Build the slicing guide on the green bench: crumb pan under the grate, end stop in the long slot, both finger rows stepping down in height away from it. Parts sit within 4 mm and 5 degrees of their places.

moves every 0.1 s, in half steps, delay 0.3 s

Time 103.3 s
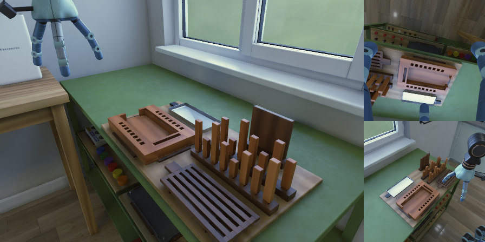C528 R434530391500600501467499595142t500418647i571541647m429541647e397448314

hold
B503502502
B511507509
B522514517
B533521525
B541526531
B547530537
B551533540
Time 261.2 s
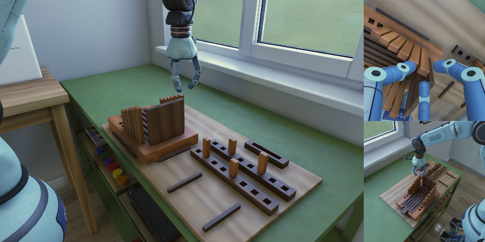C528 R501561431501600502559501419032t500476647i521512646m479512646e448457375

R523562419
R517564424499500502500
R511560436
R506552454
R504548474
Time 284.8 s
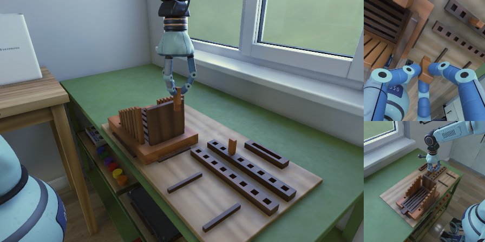C528 R497554404498599486558490419013t500485645i514507646m487506646e440450364

R433526582493500502500m506498497
R433534582492500504500
R434542578492500504500
R435546576495500503500i494499498
R435550570495500503500
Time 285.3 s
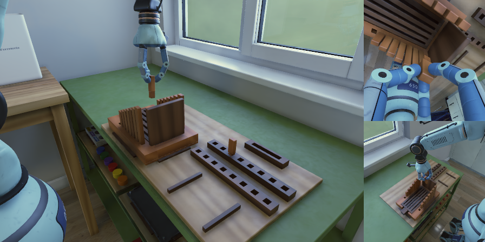C528 R475553427496598478558484420013t500485645i514507646m488506646e436452373

R434554564495500503500
R433562548495500503500
R434564530495500503500
R443558510496500501500
R456550495496500501500
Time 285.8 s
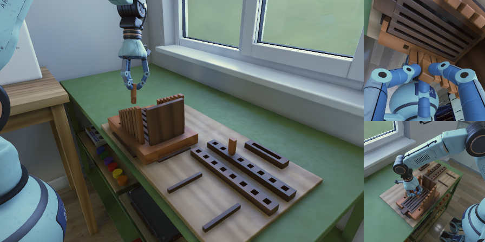C528 R457567446494596471558480421013t500485645i514507646m488506646e436462391

R473538487
R486526490499500502500
R494512494
R499504497
Rt500501500
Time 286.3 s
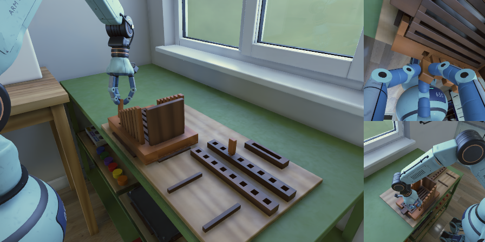C528 R445580446494594467559477422013t500485645i514507646m488506646e433468400

hold
R501500498m506499498
R502508492503498497500
R504514489506496495500
R500514492505498497500
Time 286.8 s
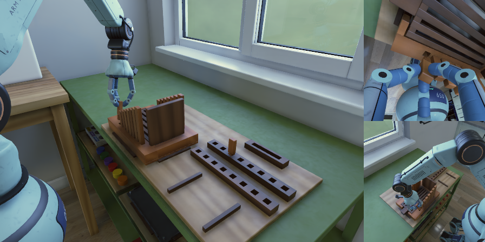C528 R444581446493594467559477422013t500485646i514507646m488506646e433468400

R499512502
R501508511503500499500
R502506513507500498500
R499502502518500497500
R498502487528500496500
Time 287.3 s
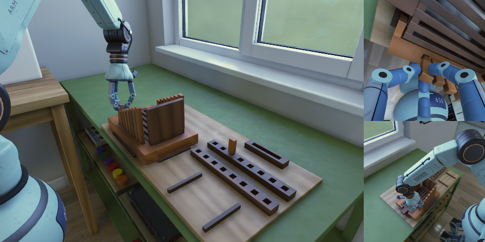C528 R445584445496595470559478422014t500485646i514507646m488506646e433467400

R497506476533500494500i493498497
R496510474533500494500
R495518475528500496500t500501499i495498497m505498497
R496524480520500498500t500501499i495498498
R497516489509500499500
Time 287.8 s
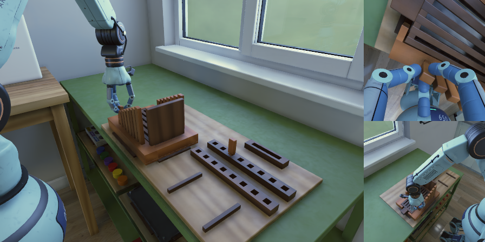C528 R445586444499599489559491420013t500486646i514508646m488506646e432461392

Rm505499498
hold
hold
Ri497500499m503500499
Rt500499500i501500500m501500500
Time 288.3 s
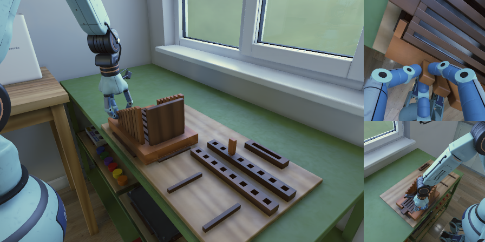C528 R444590440502600504559502419012t500486645i514506646m488505646e431457387

Rt500498500i502501500m498501500
Rt500495500i504502500m496502500
Rt500493501i505504500m492505500
R500498500t500493501i505504500m493505500
hold
R500498500t500497501i501502501m498503501
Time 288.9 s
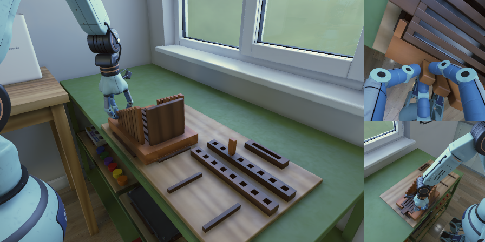C528 R444590440502600504559502419017t500484645i516507646m486506646e431457387

R500490500
R501478498
R503456499
R509436497
R531430487
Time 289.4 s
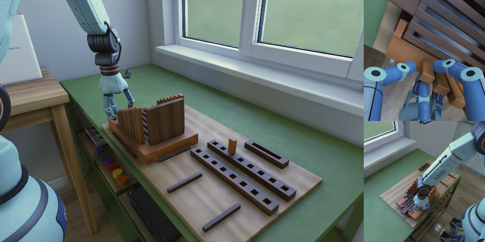C528 R444589440502600504559502419031t500477646i521511647m479512647e431457386

R553434477
R573446468
R588458460497500501500
R593468455
R596474454
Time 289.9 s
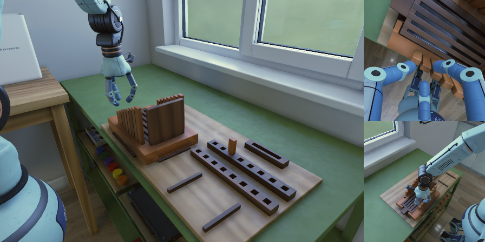C528 R450573437502600504559502419031t500476647i520512647m479512647e429450375

R596476452
R596478452
R594484452496500499500
R596490454
R598496455
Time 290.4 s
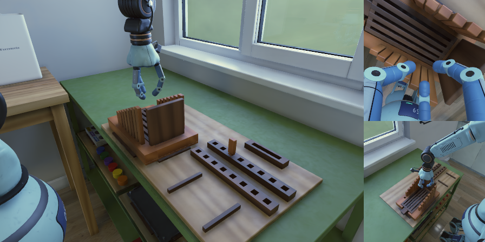C528 R476563425501600504559503419031t500476647i520512647m479512647e434449367

R596506454498502499500
R595518456
R595530458
R591544461
R584556465
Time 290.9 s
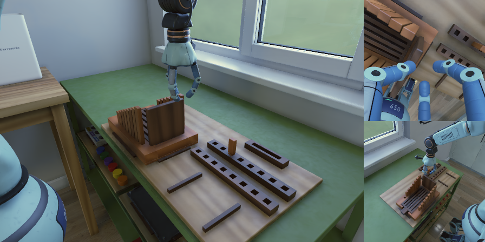C528 R500561413500600503559502419031t500476647i520512647m479512647e444452366

R578564470498500499500
R571566472
R557562478
R543558484
R526552491
